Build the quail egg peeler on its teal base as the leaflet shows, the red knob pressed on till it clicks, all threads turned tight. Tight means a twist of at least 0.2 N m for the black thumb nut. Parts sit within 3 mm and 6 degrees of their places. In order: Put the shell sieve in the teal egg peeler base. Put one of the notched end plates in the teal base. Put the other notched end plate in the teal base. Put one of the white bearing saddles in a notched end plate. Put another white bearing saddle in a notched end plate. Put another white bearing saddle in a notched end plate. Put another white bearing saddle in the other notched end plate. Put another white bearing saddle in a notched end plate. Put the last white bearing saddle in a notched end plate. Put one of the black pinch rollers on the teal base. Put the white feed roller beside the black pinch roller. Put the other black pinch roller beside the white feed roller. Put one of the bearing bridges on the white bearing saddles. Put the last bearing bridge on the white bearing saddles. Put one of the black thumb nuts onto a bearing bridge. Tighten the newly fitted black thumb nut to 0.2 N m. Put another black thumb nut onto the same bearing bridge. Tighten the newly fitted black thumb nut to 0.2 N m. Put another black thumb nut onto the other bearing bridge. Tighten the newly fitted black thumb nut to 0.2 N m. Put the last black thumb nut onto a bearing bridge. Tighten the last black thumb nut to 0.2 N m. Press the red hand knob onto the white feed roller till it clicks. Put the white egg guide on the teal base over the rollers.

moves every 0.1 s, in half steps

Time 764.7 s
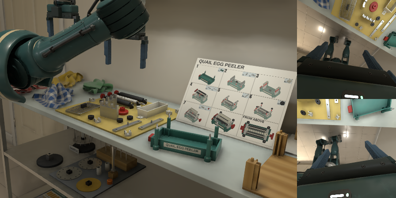C517 R485540476500600500592500461110e489499402 L420527532500600500592500461110e347486531

hold
R500496500 L500496500
R500482500e500482500 L500484500e500482500
R500466500e500466500 L500466500e500464500
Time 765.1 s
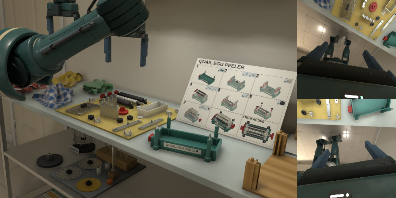C517 R485537476500600500592500461110e489497402 L420525533500600500592500461110e347484531

R500454500e500456500 L500454500e500456500
R500448500e498452501 L500448500e501456497
R500450500e498452501 L500450500e501456497
R500456500e500456500 L500456500e500458500
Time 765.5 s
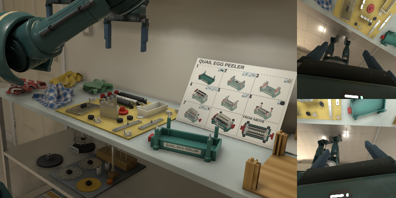C517 R485526476500600500592500461110e489487402 L420514533500600500592500461110e347475531

R500460500e500458500 L500458500e500458500
R500460500e500460500 L500458500e500458500
R500464500e502462499 L500462500e500460500
R500474500e504468499 L500474500e497464505
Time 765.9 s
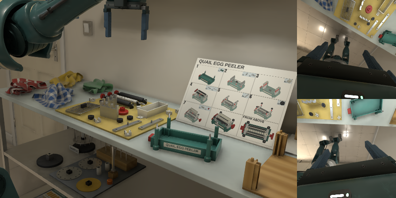C517 R485518476500600500592500461110e489478402 L420505532500600500592500461110e347466531

R500488500 L500490500e499480504
hold
hold
hold
hold
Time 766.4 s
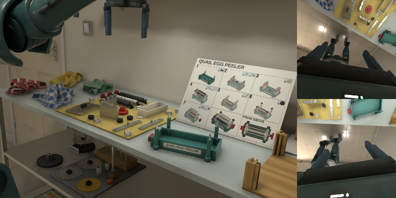C517 R485517476500600500592500461110e489476402 L420505533500600500592500461110e347463532

hold
B501500496
B502499488
B504497480
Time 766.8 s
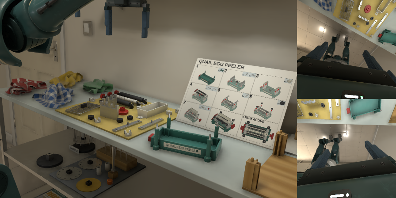C517 R486517474500600500591500458110e489476400 L423505532500600500591500459110e349463532

B506496472
B508496465
B509495458
B510494451
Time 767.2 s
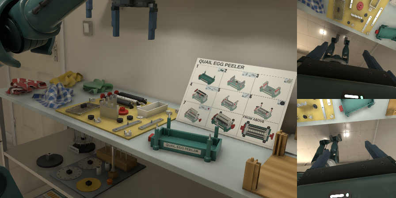C517 R492517463500600500586500448110e487476390 L436505528500600500586500449110e361463536

B511494445
B512493439
B513492434
B514491430
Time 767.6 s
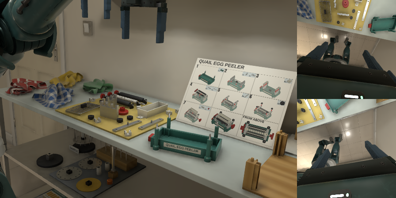C517 R498517446500600501576500435110e481476373 L453505519500600500576500435110e383463539

B515491426
B516490422
B516490419
B516490418
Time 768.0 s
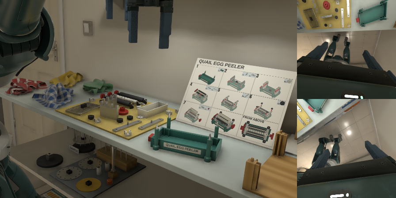C517 R502517416500600501556500417110e468476354 L478505498499600500557500418110e412463538

B517490417
B517490417
B517490418
B516489418
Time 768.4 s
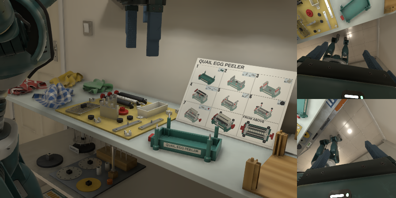C517 R499517389500600501534501406110e450476336 L496505474499600500534500406110e442463528

B516490421
B515490423
B515491427
B514492432
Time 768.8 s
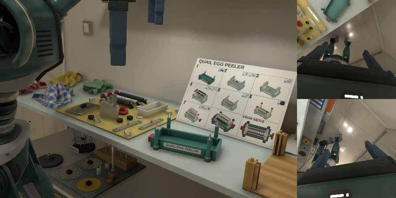C517 R490517365500600501512501401110e430476324 L506505448499600500512500401110e466463513

B513493436
B512493442
B511493448
B509494455
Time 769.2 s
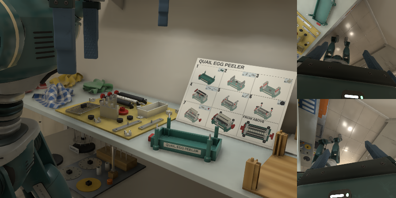C517 R480517348500600501495501400110e413476319 L510505428500600500495500400110e482463498

B507496461
B506497469
B505497476
B504498484
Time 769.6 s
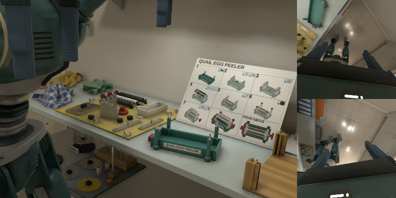C517 R473517341500600500486500401110e403476317 L511505418500600500486500401110e490463489

B502499492
hold
hold
hold
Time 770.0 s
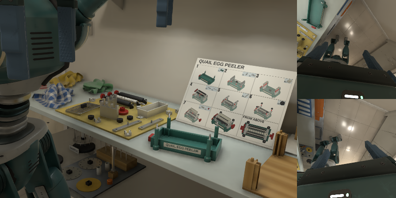C517 R472517340500600500485500401110e402476317 L511505417500600500486500401110e491463487

hold
L501510523500496500460
L498520549501492502460
L500532575499488503460
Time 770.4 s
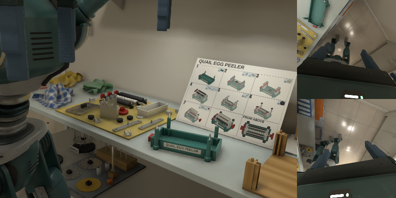C517 R472517340500600500485500401110e402476317 L510508424499600500490500401091e492463493

L501540590499484503460e506508594
L500542596501482504460e499510599
L499540597501484504460e494516596
L497542597501484504461e490522595
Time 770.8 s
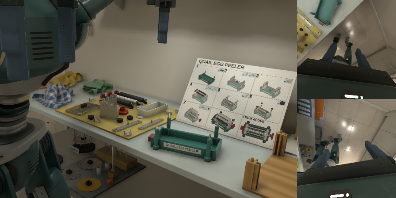C517 R473517340500600500485501401110e402476317 L510517444497600500502500400055e492466514

L497542599501482504500e483526595
L497542599499482504500e478528593
L493544599499482503500
L488544598501484502500
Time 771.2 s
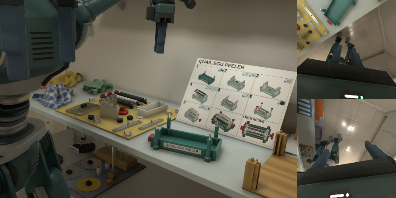C517 R473517340500600500485500401110e402476317 L509527466495600498516499401030e488472535

L486544596501484504500
L483544593501482504500
L479546594501482504500
L475546594501482504500e440550575
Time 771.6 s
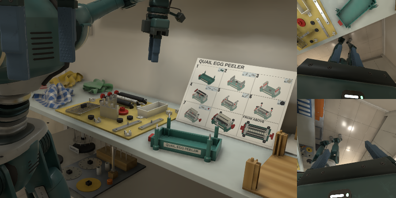C517 R473517340500600500485501401110e402476317 L505537487493600497528500404030e478483553

L472546592499482504500e432554571
L467544590499482503500
L463546589501480502500
L460546586501480504500
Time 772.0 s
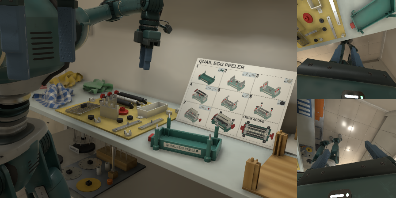C517 R473517340500600500485500401110e402476317 L497547506491599495542499409030e462497568

L455546585499482504500
L450546582499482504500
L448548581501482504500
L445548578501482502500
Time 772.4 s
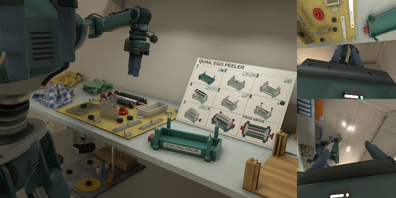C517 R473517340500600500485500401110e402476317 L486557523489599493554499416030e440516575

L440546575499482503500e377558496
L436544572499482503500e376528486
L434544571501482504500e375504480
L431544569501482504500e380480472
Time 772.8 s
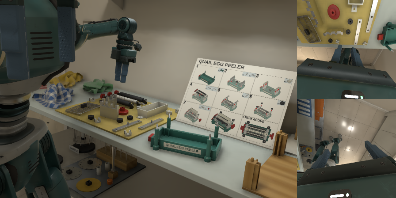C517 R472517340500600500485500401110e402476317 L472567539489599489565499424030e412524572

L429544568499482503500e384464465
L426542565499484503500
L423542562501484502500
L422544558499482503500e417482448
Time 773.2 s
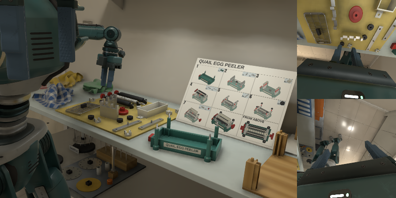C517 R472517340500600500485500401110e402476317 L458575551489599487573499432030e389519563

L419544556499482503500e430466450
L418542555499484503500e445444458
L418542555499484503500e465420469
L422542553499484503500e493402485
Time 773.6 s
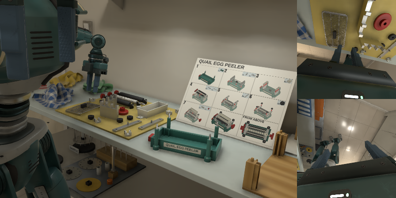C517 R472517340500600500485500401110e402476317 L438586564489598483582500443030e377508554

L428540552499484503500e509412495
L449534537499490503500e516446504
L470528520500494500500e517472507
L488516508e513488507
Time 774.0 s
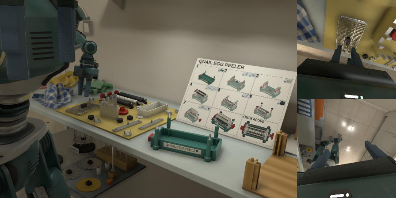C517 R473517340500600500485500401110e402476317 L428593571490598482586500449030e380494554

hold
hold
hold
hold
L505516496e516496512
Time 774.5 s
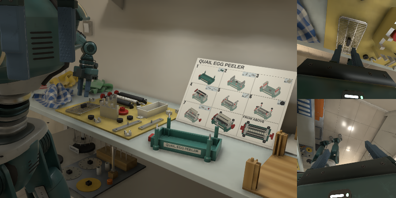C517 R473517340500600500485500401110e402476317 L428593571490598482586500450030e380494555

L508532493498500501500e533494525
L506540494e540492529
L503538497e537494526
L501532497e527502519
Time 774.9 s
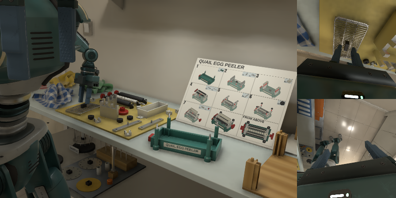C517 R473517340500600500485500401110e402476317 L430602570489598481586500449030e388493560

L502524499
L500514500
hold
hold
hold
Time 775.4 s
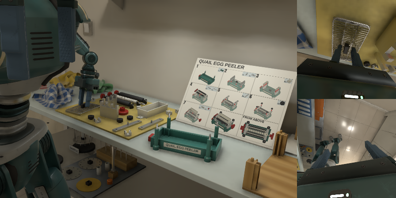C517 R473517340500600500485500401110e402476317 L429604570489598481586500450030e390494562

L501500502500500500470
hold
L500500500
hold
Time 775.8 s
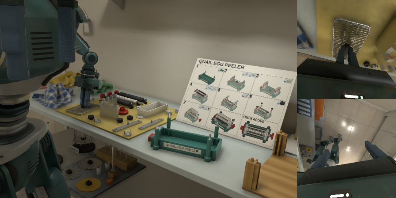C517 R473517340500600500485500401110e402476317 L429604570489598481586500450012e390494562

hold
hold
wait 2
L500472500e505472494
L501444497e501446483
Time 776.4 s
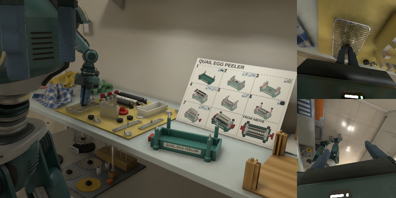C517 R473517340500600500485500401110e402476317 L430600570489598481586500450011e390491561

L510420491500504500500e489444472
L523408480500508500500
L546428461500516500500
L570458441500524500500
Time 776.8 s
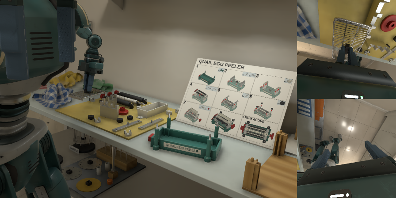C517 R472517340500600500485500401110e402476317 L437584564488598483581500442011e389481556

L584482432498528501500
L585490430498528501500e557520543
L585494430500528500500e567532546
L587494429499526498500e575538546
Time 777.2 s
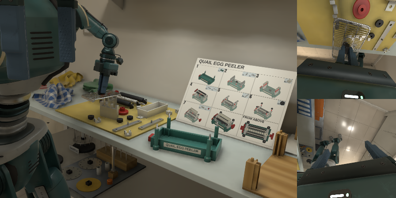C517 R472517340500600500485500401110e402476317 L455582549484598486567501426011e402484565

L587496429499522498500e581546544
L588496431499518498500
L588496433497514499500
L590494432498514501500
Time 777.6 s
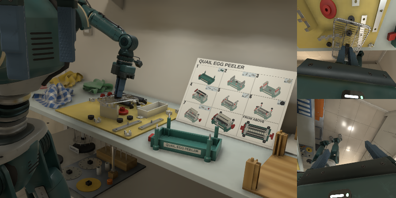C517 R472517340500600500485500401110e402476317 L474581534482598488557500418011e422495574

L589496430500512500500
L589496430499512498500
L588496433499518498500
L590496432500524500500
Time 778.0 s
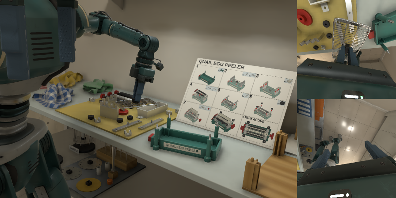C517 R472517340500600500485500401110e402476317 L494580519481598490546500411011e446511574

L590498432500530500500
L586500434499538498500e612552449
L586500434499546498500e609534439
L589498435499552498500e603534428
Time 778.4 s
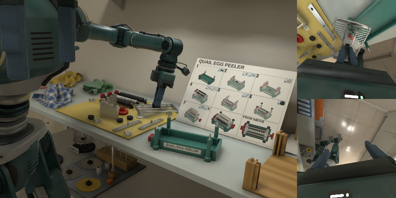C517 R472517340500600500485500401110e402476317 L513579505479598496517500401011e471524564

L589500435499558498500e597528420
L589502435501560497500
L584512439501558497500
L573526446500554500500
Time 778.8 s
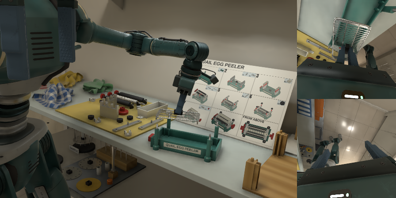C517 R473517340500600500485500401110e402476317 L532581491479598505474500403011e490529545

L548548466500536500500
L526562483499520498500
L509562495
L502546499499502498500
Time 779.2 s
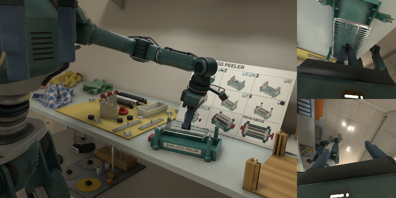C517 R473517340500600500485500401110e402476317 L537593488480598508461500408011e495533536

L501526502
hold
L500500500
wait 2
L504502499
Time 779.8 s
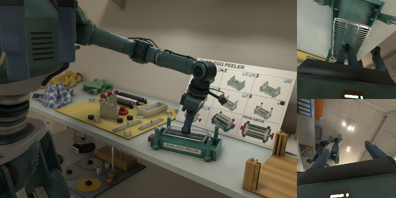C517 R473517340500600500485500401110e402476317 L537595488481598508461500408011e495535536

L508504498
L506506498502500499500
L501508497
L500510500
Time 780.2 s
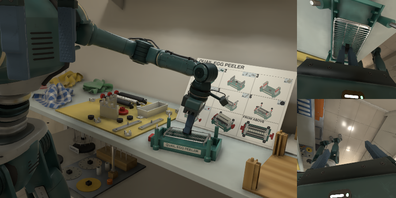C517 R473517340500600500485500401110e402476317 L538596487481598509461501408011e495535535

L500514500
L500520500
L500526500
L500528500
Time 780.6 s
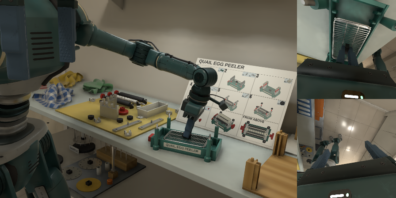C517 R473517340500600500485500401110e402476317 L538601487481598509461501408011e495537534

L500526500
L500516500
hold
hold
